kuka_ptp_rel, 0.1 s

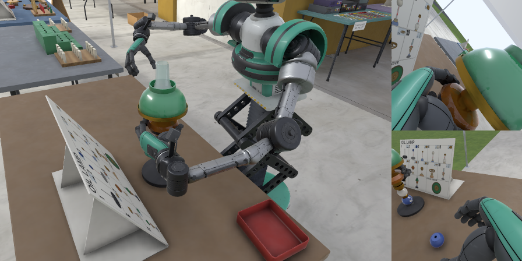R joints 47 71 -33 112 112 -55 16, 475 -169 203, -28 64 -72, 92 40 0, 72, tips 15 3 124, 21 90 125, 4 90 125, -12 91 122, -27 92 108. L joints 48 38 -18 57 130 -97 2, 521 236 187, -59 -81 -1, -81 59 1, 86, tips 15 5 124, 24 -95 125, 6 -97 125, -10 -41 66, -21 -39 60. Torso joints 202. Base. Camera 711 898 618, -34 -76 -55, -92 38 5

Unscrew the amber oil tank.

R: GRIP(72.3)
L: PTP_REL {A1 -4.38, A2 1.60, A3 2.31, A4 5.24, A5 0.60, A6 5.02, A7 1.14}
L: GRIP(83.2)
L: SET_middle({middle_x 0.0, middle_y 1.5, middle_z 0.0})
